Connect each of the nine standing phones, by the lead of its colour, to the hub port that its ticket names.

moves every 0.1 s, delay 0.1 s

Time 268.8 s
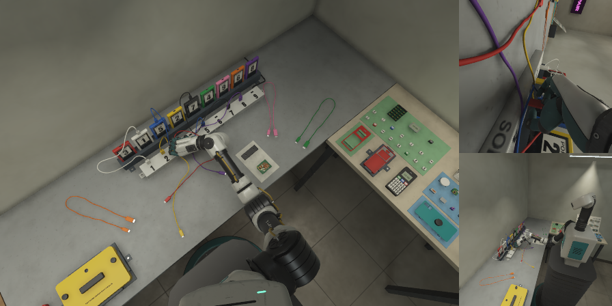C568 R443775370440550562426493433018t518524607i517570607m507544574r490540566l479539559e528743289

R515485483
R514486484
R509491489
hold
hold
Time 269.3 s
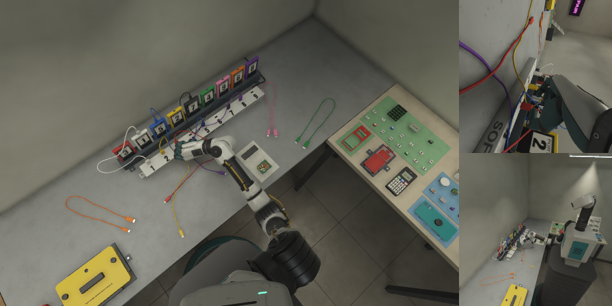C568 R450769363440550562426493434016t517525606i517569608m507544574r490540566l479539559e538746284

hold
hold
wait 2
R500499500
hold
hold
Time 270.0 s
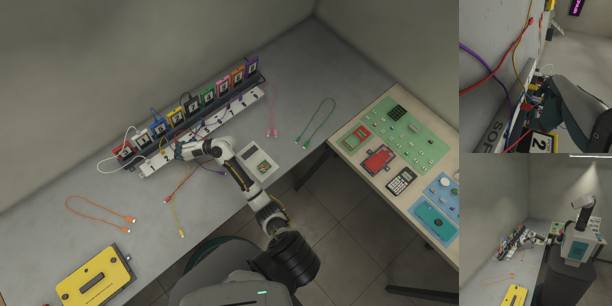C568 R450769363440550562426493433016t517525606i517569608m507544574r490540566l479539559e538746284

hold
R505491493497499500500t500504500i500495500
R513484487492499499500
R523482483486500496500i501495500
R530485480480502493500t500503500i501495500
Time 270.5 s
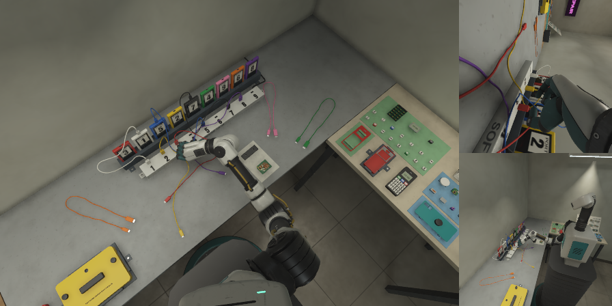C568 R454766360440556558426489434011t517528606i517565608m507544574r490540566l479539559e541745284

R533489480477503492500i501495500
R533493481476504491500t500498500i500495500
R531496482477504490500t500496500i500495500
R528497484479505490500i500495500
R521498488484504491500i501495500
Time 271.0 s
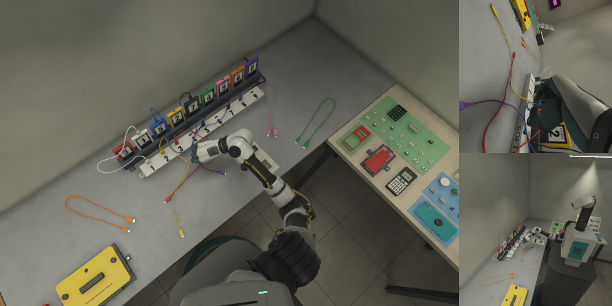C568 R471763350454583533419477446008t517528606i518558608m507544574r490540566l479539559e558740288

R515498491489503494500i501495500
R507498495494502497500t500503499i500497498
Rt501513496i502491494m500500498r500500498l500500498
R499498499t500505500i500498500m499500500r499500500l501500500
R499499499t500504501r500500501l500500501
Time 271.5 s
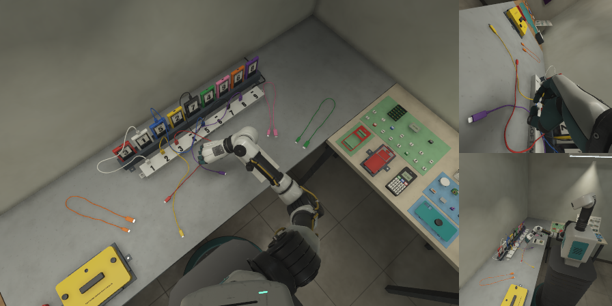C568 R477763347462590522415476453000t518533605i521549605m507544573r490540565l478539558e565737290

Rt500501502m500500501r500500501
Rt500503501 B500500504
Rt500505500 B499498516
Rt500506500 B499496532
Rt500506500 B499495546
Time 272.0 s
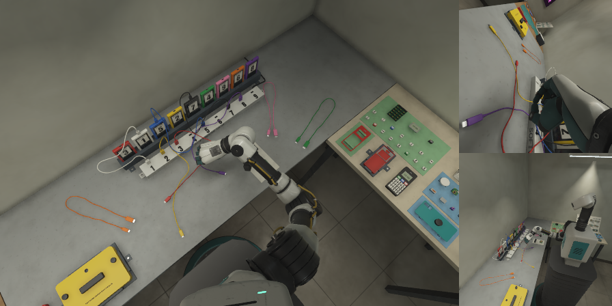C568 R473763346461590521417476450000t518537607i519551608m506544574r490540566l478539560e564737291

Rt500505500 B498494557
Rt501502498i501497498m500500498r500500498l501500498 B498493565
Rt501502498m500500497r500500497l501500497 B498493567
Rm500500497r500500497 B498493563
Rm500500497r500500497l500500498 B498494556
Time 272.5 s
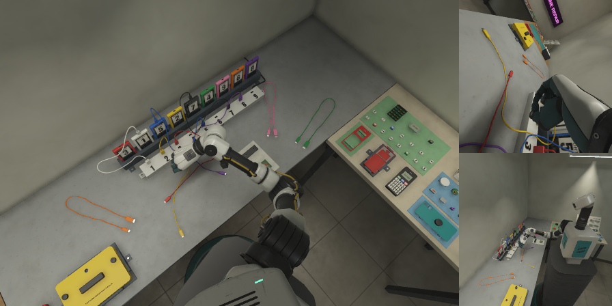C568 R449763338457590512430476432000t518540607i520551608m506544572r490540564l479539558e550737304

Rm500500497r500501498l500501498 B499495544
Rr500501498 B500497528
B500498514
Rt500502498m500500499l500500499 B499499510
B498498521
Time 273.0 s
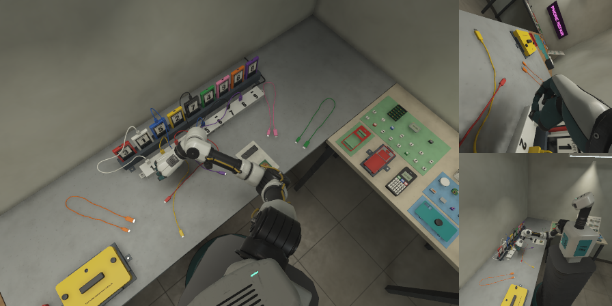C568 R436763331456590506439476424000t518540607i520551608m507544569r490541561l479540555e539737311

Ri500498499 B497497537
Rt500502499 B496496552
B496495560
Ri500499499 B496494566
B496494566
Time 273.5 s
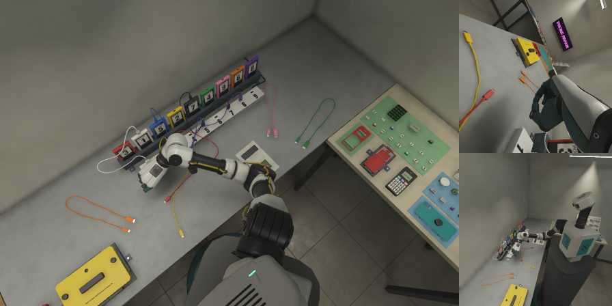C568 R421763318456590499454476415000t517539606i519551608m507544568r490541561l478540555e527737316

B496495563
B496496552
B497496541
B498498525
B499499510
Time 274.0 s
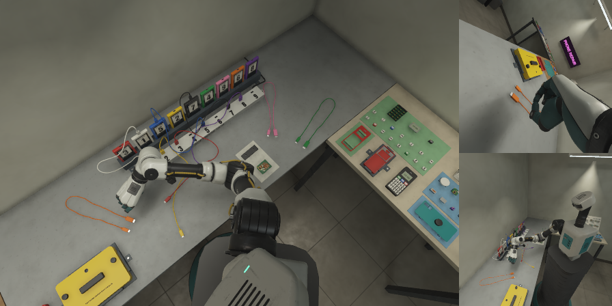C568 R406763300457590490472476407000t517540606i519551608m507544568r490541561l478540555e509737319

hold
hold
hold
hold
R509499502498502493500
R520499507496505485500
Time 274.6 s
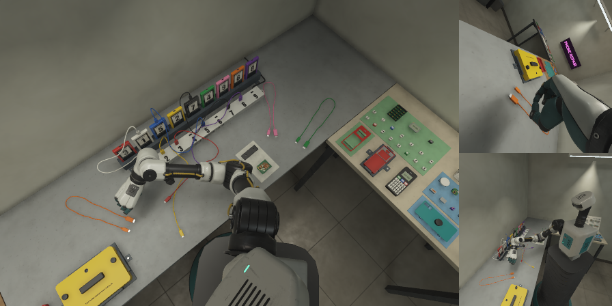C568 R406763299457590489472476407000t517540606i519551608m507544568r490541561l478540555e508737320

R530498511495508477500
R536500514495510472500
R540504515495511469500
R540510515495512469500t500501499
R537521513495513473500
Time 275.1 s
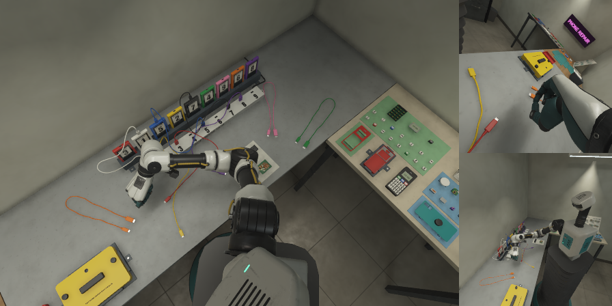C568 R423765306494599485451484415000t517540606i519551608m507544568r490541561l478540555e513728330

R532530510496512479500
R524529506498509486500
R516522503499506491500
R508512501t500502499
hold
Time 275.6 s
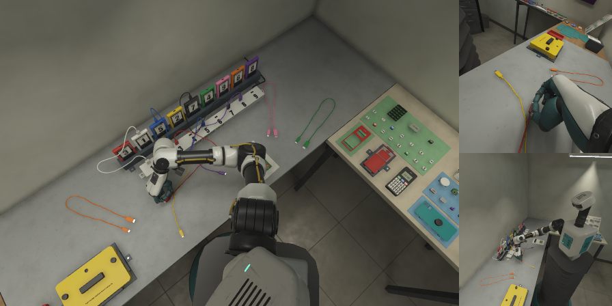C568 R439777310524594477433499426000t517539606i519551607m507544568r490541561l478540555e520726332

R500499499
hold
hold
R502505496
R505511493
R506514493
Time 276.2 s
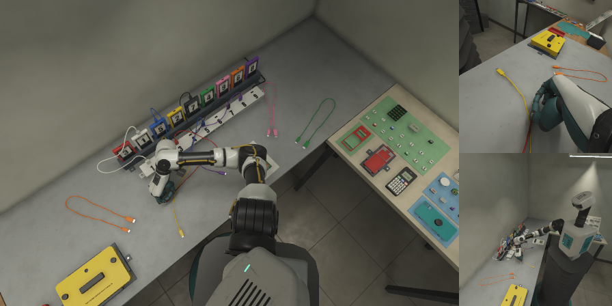C568 R440780310525594477432500426000t517539606i519551607m507544568r490541561l478540555e521727331

R504513495
R501512497
R500511499
R499506501501497500500
R498501502500493500500
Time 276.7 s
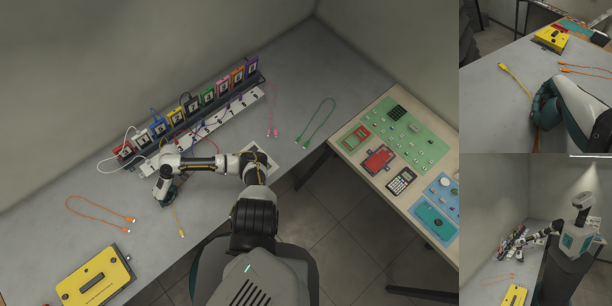C568 R442787308525594477433500426000t517539606i519551607m507544568r490541561l478540555e522731326

R497498502500489500500t501506497i502493496
R496499503500486500500t502516490i503484489
R495499504500484500500t504524483i504478481m500500498r500501498l500501499
R495499504500483500500t504525482i501479482m500500497r500501497l501501498
R495498503501483500500i504479481m500500497
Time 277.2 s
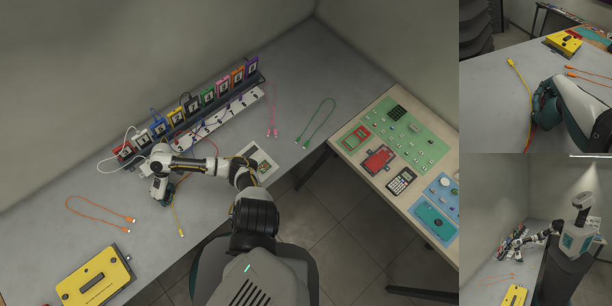C568 R440787311529594483451499413000t516541605i520549607m507544567r490541560l478540554e513735322

R496498502501485500500i505478480m500500497r500501497l500501498
R497498501500490500500m500501498l500501498
R498498500500494499500t507524481m500501498r499501498
R500495499l500500499
R502490499i506477479
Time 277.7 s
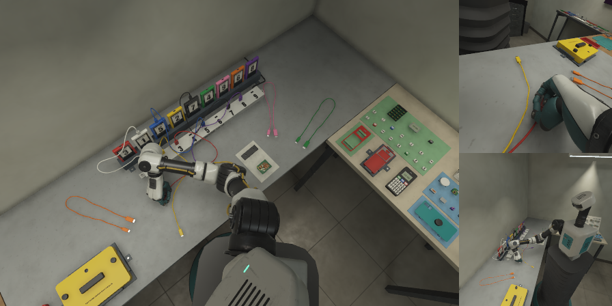C568 R438787312533594489469500405000t515542606i520549608m507545563r490542556l478542551e502738317

R502483499
R501479499
R501480499
R501483499500500500500t503505497i501497497m500501499r500501499l500501499
R500490499t503503498i501499498m500501498r500501498l500501498
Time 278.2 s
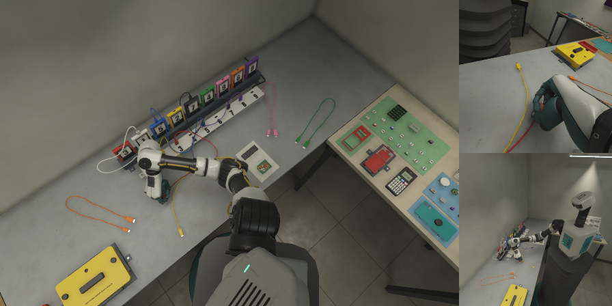C568 R439778312533594490469500405000t515542606i520549608m507545563r490543556l478542551e504735322

Rm500501497r500501498
R500498499t503509493i502492493r500501498l500501498
Rt502505496i501496496m500501498r500501498
Rt501500499i500500499r500501499
R499494498500501501500t501498500i501502500m500500501r500501500l500499501
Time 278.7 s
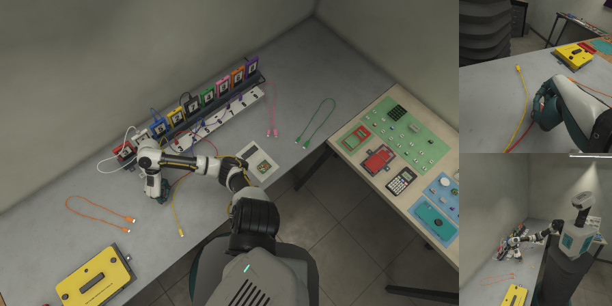C568 R439777312533594490469500405000t516542605i520551607m507546559r490544553l477543548e504734322

R497485497501504501500t500493501i499506501m500498506r500499503l501499503
R488480494503510502500t500489502i499511502m500497511r500497509l502496507
R475480489504516504500t500489502i498512501m500499510l501497507
R467484485505519505500t500494500i498508500m500500506
R466488482505519506500t501498500m500500505
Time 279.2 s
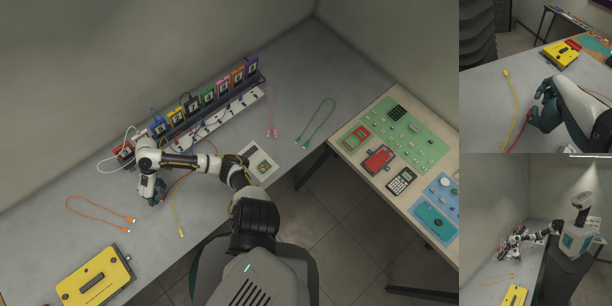C568 R432770309527596489454502411008t516530606i519563608m507544570r490541562l478540555e505733324

R471492484505516506500i499500500r500500502l500500502
R479494488505512506500i500499500r500500502
R488496493503507504500t500501500r500500502
R495498497r500500502l501500502
Rt500501500
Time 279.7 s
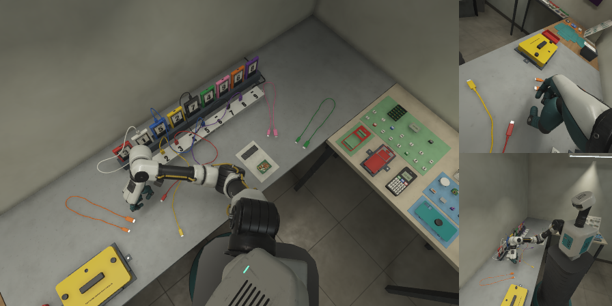C568 R420767303516598491435504424009t517530606i518564608m507544574r490541564l478539558e501738316

Ri500499500
hold
B500500499
B503505490
B509512473
R499498497501500500500 B515519456
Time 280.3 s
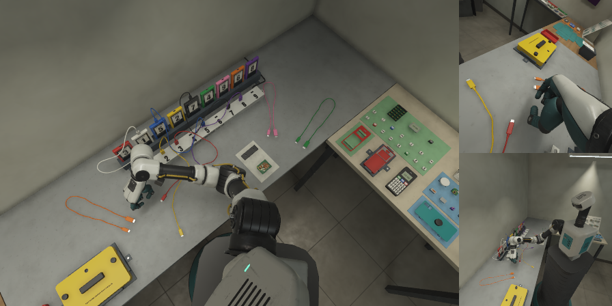C568 R421768305516598490433503425008t517531606i518563608m507544574r490541566l479539559e502738316

B520523445
B521526441
B520524444
B516520454
B510513470
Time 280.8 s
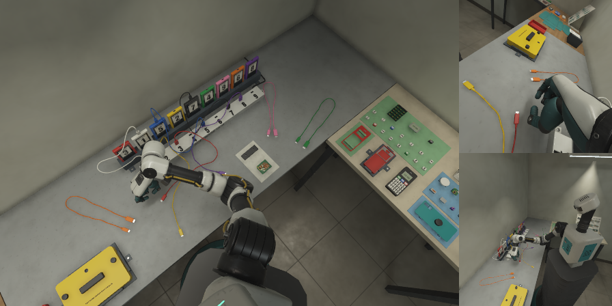C568 R425767310514598488420504440008t517531606i518563608m507544574r490541566l479539559e507738305

B504505486
B503506487
B506514473
B510523455
R495497492 B513529443
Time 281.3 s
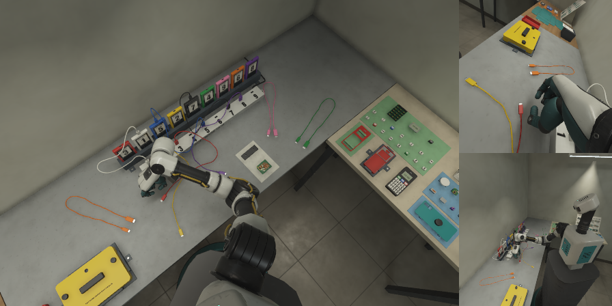C568 R431768314512598486414503448008t517531606i518563608m507544574r490541566l479539559e511738300

B514531440
B513529446
B510522457
B506513473
B503505488
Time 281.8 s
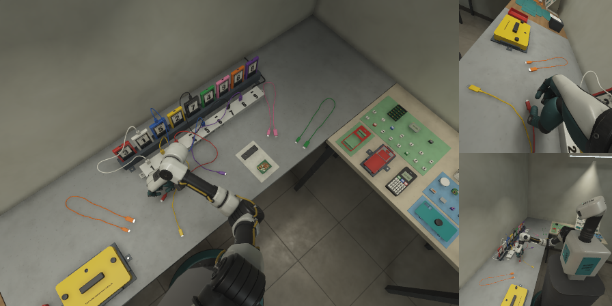C568 R438767313510598485406504467008t517531606i518563608m507544574r490541566l479539559e516738284

B502508485
B502517469
B504527452
B506532444
B506534441
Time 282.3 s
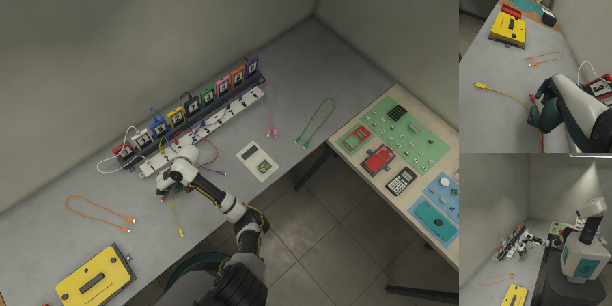C568 R447767311507598483402504480008t517531606i518563608m507544574r490541566l479539559e518739270

B505530448
B504523460
B503512477
hold
hold
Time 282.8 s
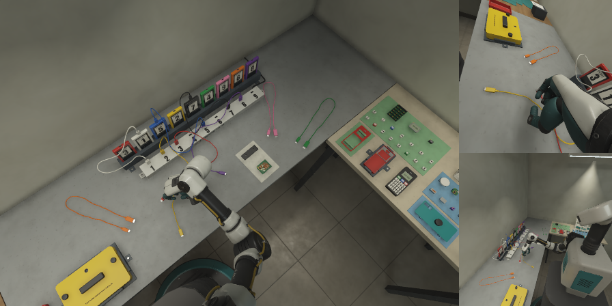C568 R452767307505598483400504492008t517531606i518563608m507544574r490541566l479539559e520738259

hold
hold
hold
hold
hold
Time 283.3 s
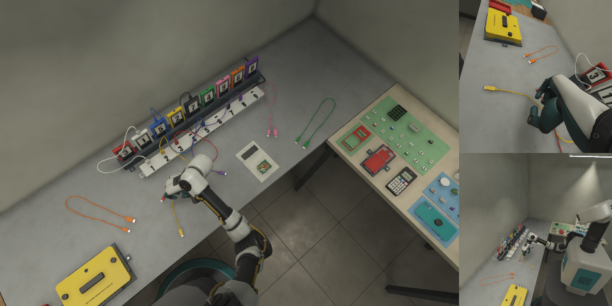C568 R453767308505598483400504492008t517531606i518563608m507544574r490541566l479539559e519738259

hold
hold
R494499506500506501500
R486500514501513502500
R477502523502519502500
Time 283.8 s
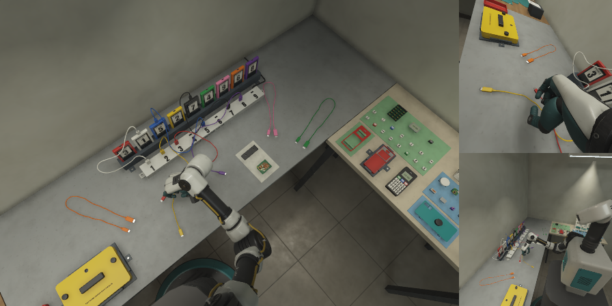C568 R451767310503598482400503498008t517531606i518563608m507544574r490541566l479539559e519738259

R473506528502523503500
R474514527502523502500
R480523521503520500500
R488524511502513499500
R496520503502506499500
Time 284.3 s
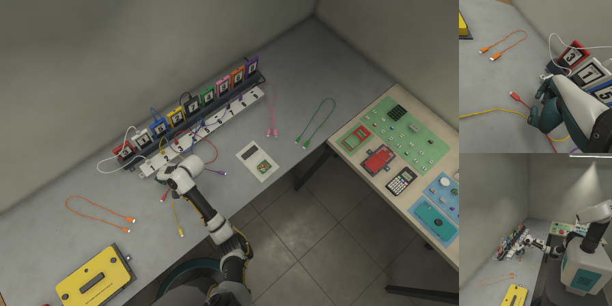C568 R439775322495599486406500534008t517531606i518563608m507544574r490541566l479539559e505743256

R500510500
R500503498
hold
hold
hold
R497503495500504500500
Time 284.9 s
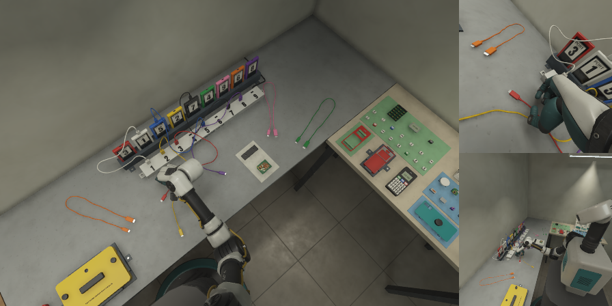C568 R439779323495599487407500536008t517531606i518563608m507544574r490541566l479539559e502744254

R495509490500507500500
R494512487500508500500
R494512486500508500500
R494511488500507500500
R496510491500506500500
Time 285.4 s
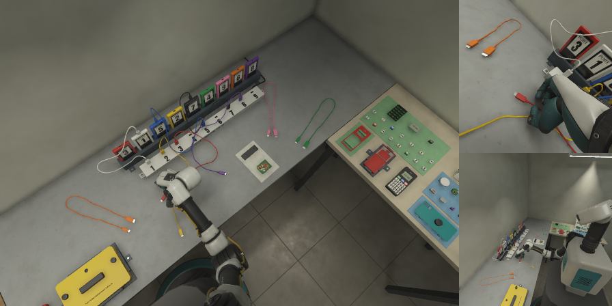C568 R437784319494599487411500546008t517531606i518563608m507544574r490541566l479539559e500748247

R498507495
R499504497
R499501499
hold
R499500499500500500500
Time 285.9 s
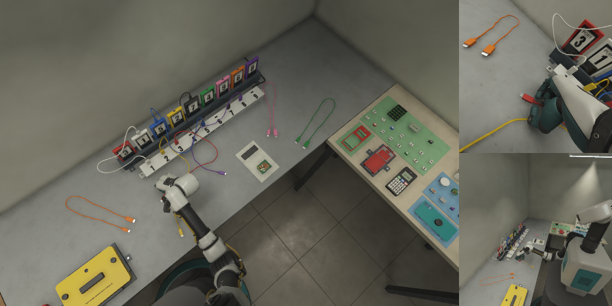C568 R436788316493599488414500551008t517530606i518563608m507544574r490541566l479539559e499749243

hold
Rt501501500
Rt500505500i500495500
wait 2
Ri500495500
Rt500502500
Rt500497500i500495500
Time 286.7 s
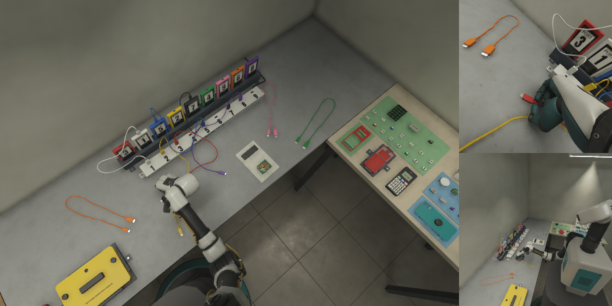C568 R435788316493599488414500551001t517535606i518558608m507544574r490541566l479539559e499749243

Ri500495500
hold
Ri500496500
Ri500496500
Rt501503499i501497498
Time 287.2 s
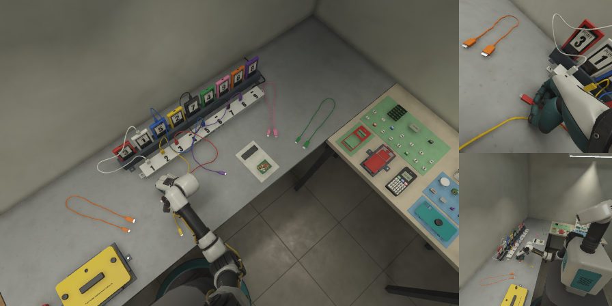C568 R435788317492599488414500551000t517533606i519551607m507544574r490541566l479539559e499749243

Rt501512495i502491493m500500498r500500498l500500498
Rt501509497i501493496m500500497r500500497
R500500499t501505499i501495498l500500497
Rt501506498i501494497m500500498r500500498
R500500499t501507497i500493496
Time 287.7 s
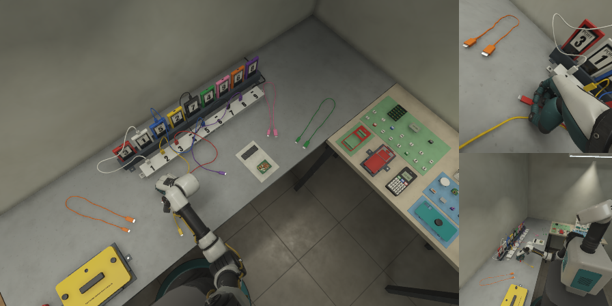C568 R435788316493599488414500551000t518535606i521549607m507544571r490541563l479539557e499749243

R500499499t501508497i500492495m500500499
R500497499
R500493500t501509496i502491494m500500499r500500499
R500488501t501510495m500500498l500501499
R502483504t501511495i502490493m500500497r500501498l500501498
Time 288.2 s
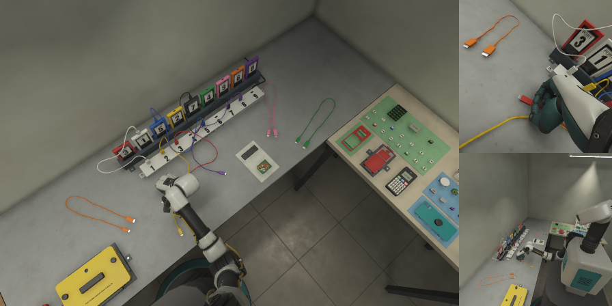C568 R436787316493599488414500551000t517535606i520549608m507544570r490541562l479539556e499749243

R504481507i502489492m500500497r500501497
R505482508t502512494m500500497l501501498
R504485507t502513493i503488491m500500497r500501497l500501498
R503490505
R501494502
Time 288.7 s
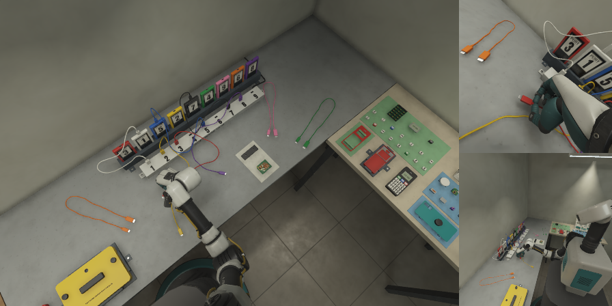C568 R438779320493599488414500551000t517536606i520549608m507544565r490542559l479541553e502747248

Rm500501498r499501498l500500498
hold
hold
R493490502505496502500
R485480505511491504500
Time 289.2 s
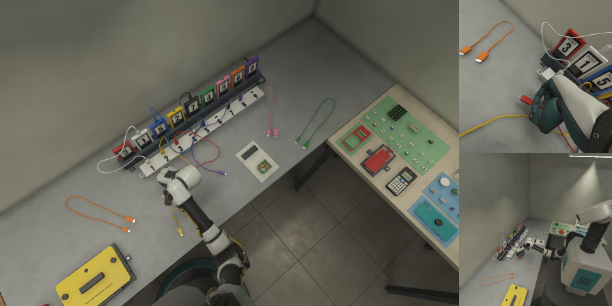C568 R438778321493599488414500551000t517536606i519549608m507545563r490543556l478541551e502747249

R477471507518486507500
R473467507522484508500
R472466508525483508500t502515492i503487490
R472468508525482508500t503517490i504484488
R473471508525483508500t503519488i504482485
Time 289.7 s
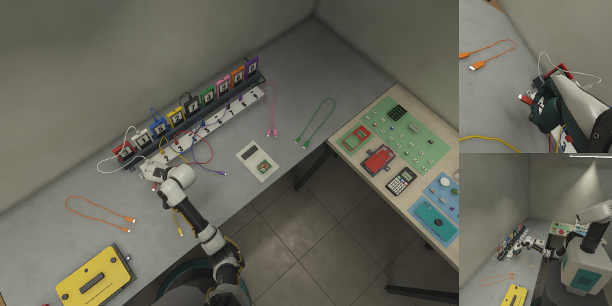C568 R426764326481597517406477525000t517536606i519549608m507545563r489543556l478541551e498747249

R474472508526484508500t503520488
R473472507527485507500t503521487
R471471507528486507500i504481483m500500501r500500501l501500501
R470470507528487507500t504522486i505480483
R469469507529487507500t504522485i505480482
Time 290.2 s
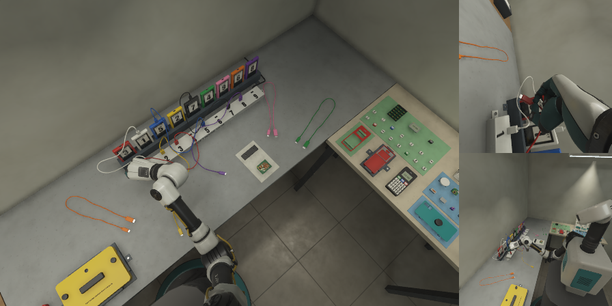C568 R411749332460577550409463483000t517536606i520549608m507545563r490543556l478541551e491746250

R470468508529489506500t504523485i505479482
R470468509530491506500
R472470509530492506500t504524483i506478480
R475473511530493506500
R482482514528495505500t504525482i506478479
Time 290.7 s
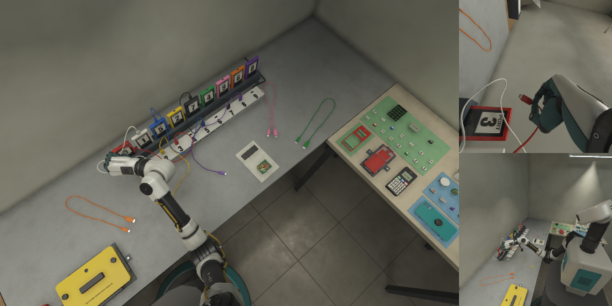C568 R395732338442538572419472449000t517536607i519549608m507545564r490543557l478541552e482743253

R489492518526498503500
R499504524521500502500t504526481i506477478m500500499r500500499
R508514526515501501500t504523484i506479481l500501499
R512516524508501500500t503519488i504482485m500501498r500501498l500501498
R511513517504501500500t502515492i503486489r500501498
